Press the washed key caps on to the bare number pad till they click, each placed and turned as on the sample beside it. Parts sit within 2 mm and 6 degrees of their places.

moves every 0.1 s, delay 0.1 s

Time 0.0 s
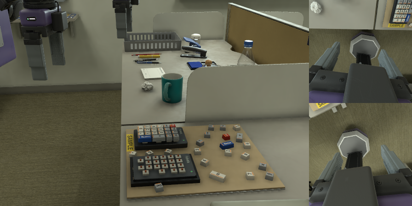C524 R442549406500600500492500400094e387480344 L475545487500600500492500400094e405461523

hold
B503500496
B509500485
B518500470
R502501498 L502501498 B528499454
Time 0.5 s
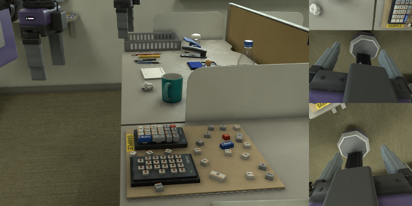C524 R442548403500600500488500401094e387480342 L479545482500600499489499401094e411461521

L503501497 B536498442
B543497432
R500501498 B546497426
L500500499 B549497423
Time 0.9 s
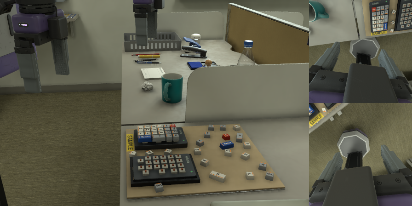C524 R448549384500600500471500404094e381480334 L498545454500600500471499404094e438461505

B548497423
B547497426
B542497432
B536498442
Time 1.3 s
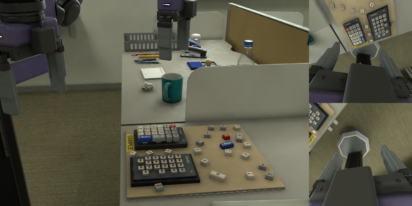C524 R449549361500600500451500413094e373480327 L513545420500600500451500413094e464461482

R499499501 B528498455
B519499470
L499499503 B509499486
R500499503 L499499504
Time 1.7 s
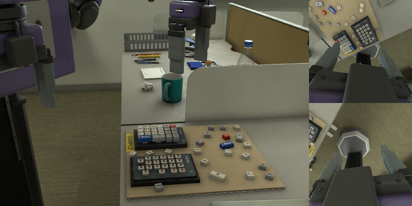C524 R447549350500600500443500418094e369480324 L517546403500600500443500418094e475461470

hold
hold
hold
hold
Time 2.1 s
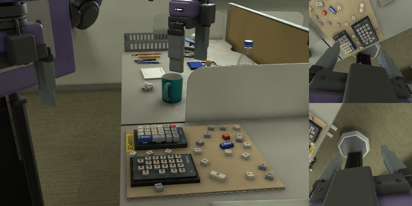C524 R447549352500600500443500418094e369480324 L517545404500600500443500418094e474461470

L492508504500493500500
L482518511500486500500
L468532518500475500500
L459542523500467500500
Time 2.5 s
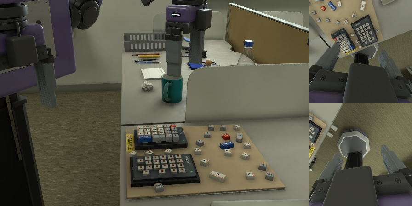C524 R447549352500600500443500418094e369480324 L512550407500600500455499411094e471459471

L453548526501462500500
L452548527500461500500
L460540524500467500500
L471530518500475500500
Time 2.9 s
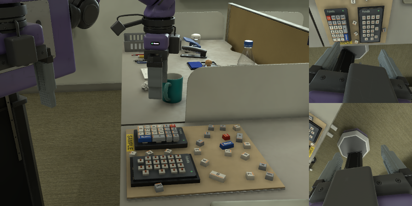C524 R447549351500600500443500418094e369480324 L497566415500600500496500400094e460456467

L484517511500486500500
hold
hold
L499500500
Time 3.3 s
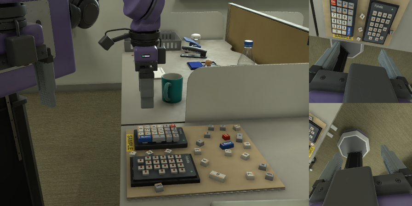C524 R447549351500600500443500418094e369480324 L493570418500600500509500400094e457456466

hold
hold
L503507500500510500460
L506516501500522500460
L511528502500538500460
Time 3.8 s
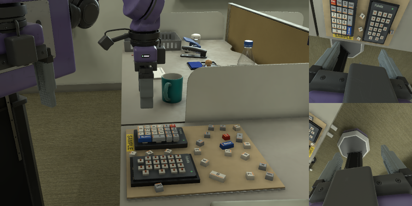C524 R447549351500600500443500418094e369480324 L493571418500600500503500400080e459456465

L514536503500549500467
L517541504500557500500e552522499
L517544504500561500500
L517545504500563500500
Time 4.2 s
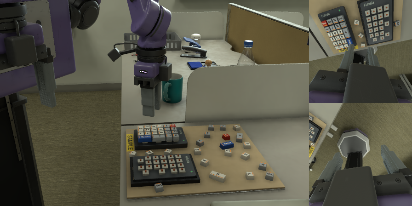C524 R447549351500600500443500418094e369480324 L498583419500600500450500413031e475463464

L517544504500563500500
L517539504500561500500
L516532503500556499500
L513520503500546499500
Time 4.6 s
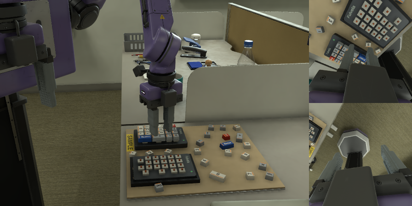C524 R447549351500600500443500418094e369480324 L503597420499600500405499467031e490474465

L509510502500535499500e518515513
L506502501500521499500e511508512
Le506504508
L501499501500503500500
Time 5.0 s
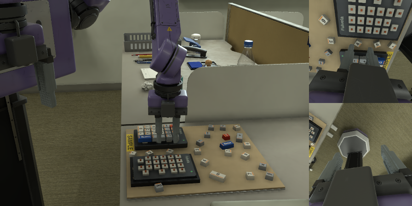C524 R447549351500600500443500418094e369480324 L507601421500600500400500506031e495478468

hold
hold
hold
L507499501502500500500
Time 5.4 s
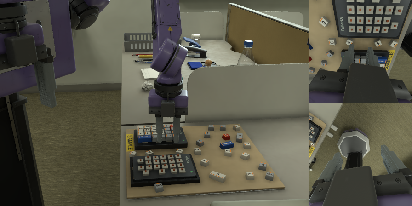C524 R447549351500600500443500418094e369480324 L507601421500600500400500507031e495478469

L514499503504501500500
L521499504506502500500
L522499505506502500500
L516499503
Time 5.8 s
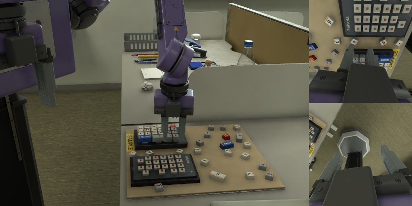C524 R447549351500600500443500418094e369480324 L512601422500600506400499509031e497480469

hold
L502500501501500499500
L500500500
hold
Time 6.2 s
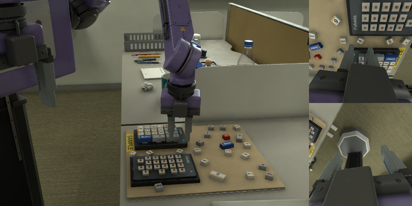C524 R447549351500600500443500418094e369480324 L514600422501600508400500509031e497480468

hold
L500501500500501500495
L500503500
L500506500500502500500
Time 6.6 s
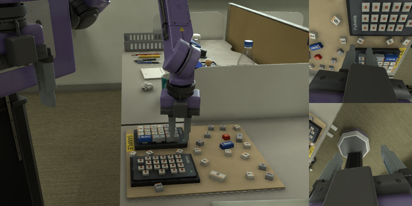C524 R447549351500600500443500418094e369480324 L514601422501600508400500510026e497480468

L501507500500502500500
L501508501500502500500
L501507501500502500500
L500507501500502500500
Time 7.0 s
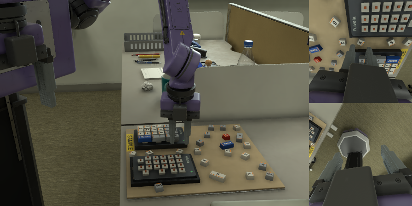C524 R447549351500600500443500418094e369480324 L514603422501600508401500512026e498482467

L500507500500502500500
L500507500500502500500
L501507500500502500500
L501507500500502500500
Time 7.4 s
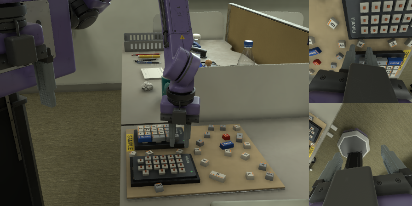C524 R447549351500600500443500418094e369480324 L515606422501600508401500514026e499483466

L501508500
L500508500500501500500
L500507500
L500507500
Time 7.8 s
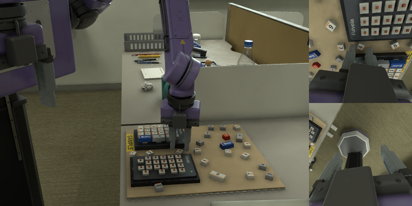C524 R447549351500600500443500418094e369480324 L515608422501600508401500516026e500485464

L500507500
L500507500
L500507500
hold
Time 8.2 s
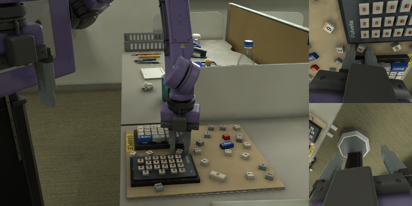C524 R447549351500600500443500418094e369480324 L515611422501600508401500516026e500486463

hold
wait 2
L500502501
L500503501
hold
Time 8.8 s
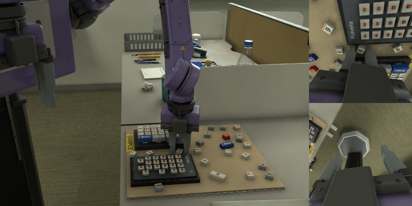C524 R447549351500600500443500418094e369480324 L515611423501600508401500516026e500487463

L500503500
hold
L500503500500500500488
hold
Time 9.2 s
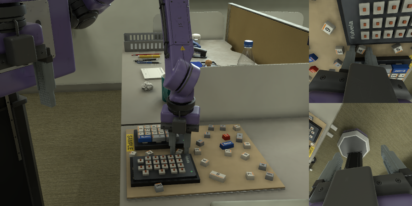C524 R447549352500600500443500418094e369480324 L515611423501600508401500516023e501487463

hold
hold
L500499501
L500491501
L500482501
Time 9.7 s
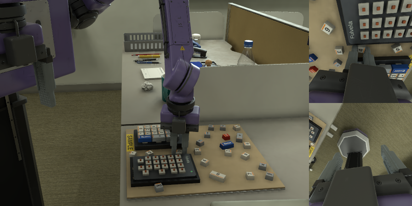C524 R447549351500600500443500418094e369480324 L515611423501600508401500516017e500486463

L500474500
L492473494500496500500
L477478483500489500500
L463485472500483500500
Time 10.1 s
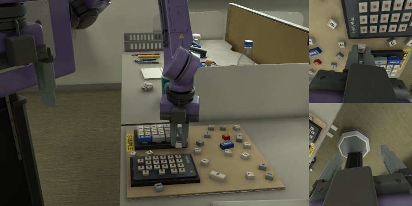C524 R447549352500600500443500418094e369480324 L512603421501600507401500512017e497481465

L454492466500480500500
L460496471500482500500e481493471
L474499482
hold
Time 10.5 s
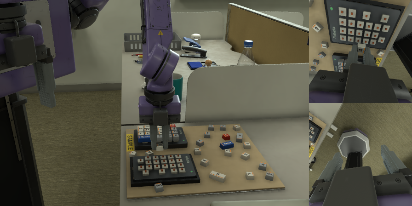C524 R447549351500600500443500418094e369480324 L499600411500600508400501492017e490477455

hold
hold
L500500500
hold
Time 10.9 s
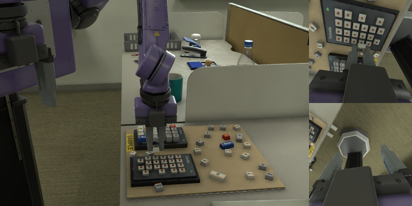C524 R447549351500600500443500418094e369480324 L498601411499600507400500491017e490477455

L500504502
L500509503
L500511503
L500511501
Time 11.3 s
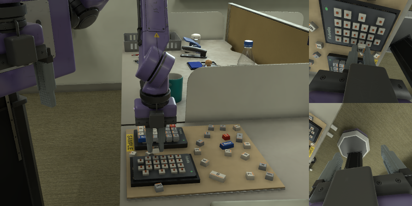C524 R447549352500600500443500418094e369480324 L498603412499600507400500491017e490478454

L500508500
L500506500
hold
L500501501500500500505
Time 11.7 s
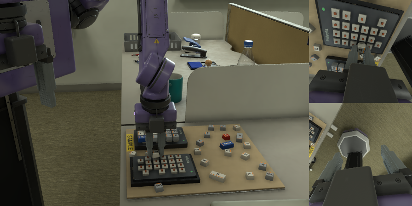C524 R447549351500600500443500418094e369480324 L498605412499600507400500491017e490480453

hold
hold
hold
hold
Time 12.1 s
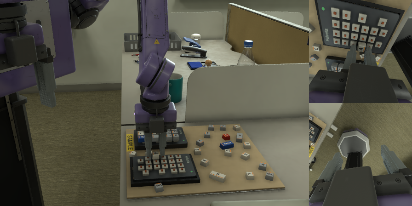C524 R447549351500600500443500418094e369480324 L498605412499600508400500491022e490480453

L499495500496500500500
L499491500492500499500
L500490500
L500494500
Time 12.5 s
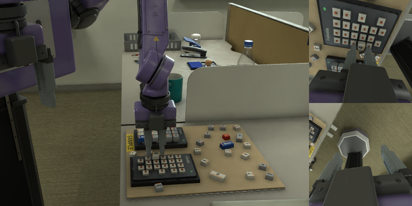C524 R447549351500600500443500418094e369480324 L498603412500600501400500491022e490477456

hold
hold
hold
hold
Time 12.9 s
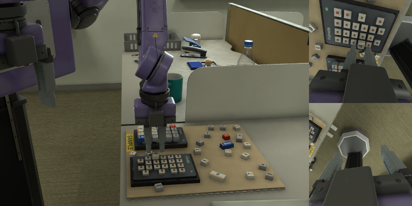C524 R447549351500600500443500418094e369480324 L498603412500600501400500491022e490477456

L500500501
hold
hold
L501500500
hold
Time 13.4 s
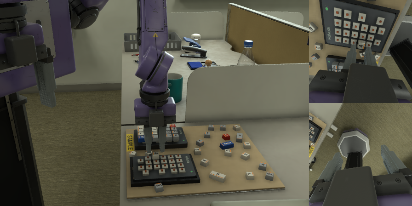C524 R447549351500600500443500418094e369480324 L499603412500600501400500491022e490477456

hold
hold
L500500500499500500485
hold
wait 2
